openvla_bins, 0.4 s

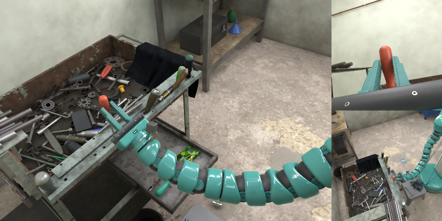R -170 -5 798, -70 -71 4, 62 -58 53, 23. Camera 1136, -8 -72 -69

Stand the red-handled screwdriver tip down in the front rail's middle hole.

128 132 131 133 127 129 41
